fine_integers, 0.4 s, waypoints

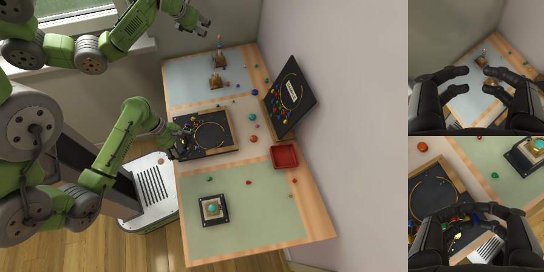R 327 -156 54, 38 -40 -83, -73 -69 0, 0, tips 18 -8 130, 18 5 130, -18 12 131, -18 -12 131. L 543 209 251, 47 33 -82, 57 -82 0, 22, tips 18 19 130, 18 -19 131, -18 -19 131, -18 19 131. Base. Camera 314 -494 804, 11 44 -89, 91 -40 -8
32691,-15648,5403,25812,-11114,7777,0,1842,-806,13008,1842,489,13007,-1842,1151,13100,-1842,-1240,13111,54280,20915,25064,-27066,-8480,-8523,2177,1842,1868,13035,1842,-1909,13109,-1842,-1938,13051,-1842,1930,13070,0,0,0

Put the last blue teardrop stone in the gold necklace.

33719,-10128,4089,26214,-10492,7805,0,1842,-658,12907,1842,276,12889,-1842,766,12925,-1842,-847,12933,54283,20982,25041,-27076,-8485,-8519,2189,1842,1940,13024,1842,-1918,13102,-1842,-1969,13052,-1842,1920,13077,2,0,-2
